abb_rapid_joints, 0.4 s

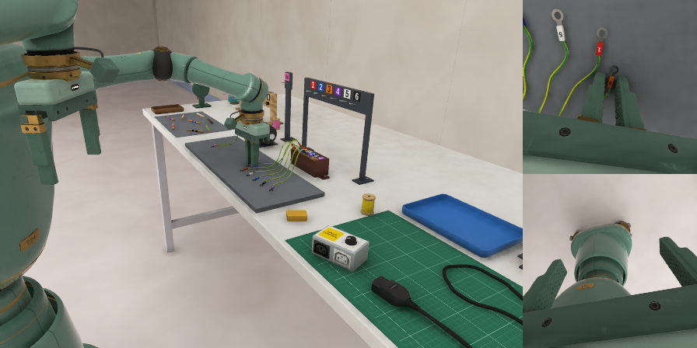R joints 129 41 -83 125 -103 121 -135, 386 -142 215, 0 0 -100, 0 -100 0, 110. L joints 112 56 -109 79 124 -93 91, 581 410 12, 0 1 -100, -66 75 1, 14. Torso joints 199. Base. Camera 718 -647 416, -10 92 -38, 99 10 0
T_ROB_R: MoveAbsJ [129.4,40.9,-83.4,124.6,-103.1,120.6,-134.7], vmax, fine, tool0;
T_ROB_R: g_MoveTo 110.0;
T_ROB_L: MoveAbsJ [111.8,56.2,-108.7,79.3,123.8,-93.4,91.3], vmax, fine, tool0;
T_ROB_L: g_MoveTo 13.5;
Set_torso [199.4];
Set_base [0.0,0.0,0.0];

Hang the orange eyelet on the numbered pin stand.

T_ROB_R: MoveAbsJ [129.4,40.8,-83.5,124.5,-103.1,120.6,-134.8], vmax, fine, tool0;
T_ROB_L: MoveAbsJ [111.4,56.1,-108.6,79.1,123.5,-93.0,91.0], vmax, fine, tool0;
T_ROB_L: g_MoveTo 10.2;
Set_base [-0.1,-0.1,0.0];
